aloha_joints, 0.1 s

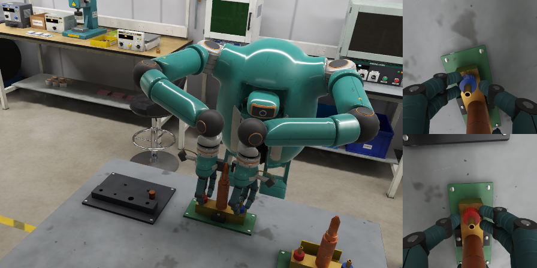R joints 95 43 -80 87 -89 83 64, 508 -82 61, 0 0 -100, -100 0 0, 26, tips 0 -22 145, 12 21 147, -12 21 146. L joints 92 33 -71 80 -95 89 48, 509 27 61, -1 0 -100, 95 -31 0, 24, tips 0 21 144, 12 -20 146, -12 -20 146. Torso joints 469. Base. Camera 1267 120 681, -85 -25 -47, -31 95 6
[1.608, 0.570, -1.239, 1.391, -1.650, 1.554, 0.834, 0.19, 0.000, 0.021, 0.144, 0.012, -0.020, 0.146, -0.012, -0.020, 0.146, 1.666, 0.743, -1.388, 1.510, -1.547, 1.442, 1.111, 0.20, 0.000, -0.022, 0.145, 0.012, 0.021, 0.147, -0.012, 0.021, 0.146, 0.469, 0.000, 0.000, 0.000]

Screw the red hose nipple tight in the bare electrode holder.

[1.599, 0.570, -1.226, 1.396, -1.661, 1.560, 1.324, 0.21, 0.000, 0.022, 0.145, 0.012, -0.022, 0.147, -0.012, -0.022, 0.147, 1.664, 0.737, -1.382, 1.506, -1.551, 1.453, 0.623, 0.22, 0.000, -0.023, 0.145, 0.012, 0.021, 0.147, -0.012, 0.022, 0.146, 0.469, 0.000, 0.000, 0.000]
